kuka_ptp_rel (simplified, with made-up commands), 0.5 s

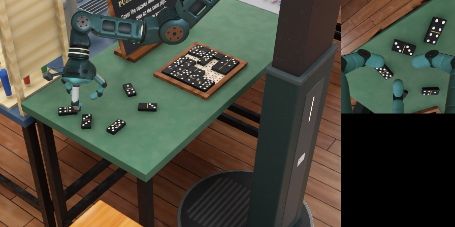R joints -46 35 69 38 -90 112, 377 413 100, 0 0 -100, 49 -87 0, 46, tips 0 -32 137, 27 16 136, -27 15 137. Torso joints 726. Base. Camera -662 1294 1168, 48 -60 -64, -78 -62 0

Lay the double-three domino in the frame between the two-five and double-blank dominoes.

PTP_REL {A1 -0.34, A2 -0.54, A3 1.39, A4 -0.23, A5 -0.36, A6 0.64}
SET_base({forward -0.2, left 0.0, turn_left 0.01})
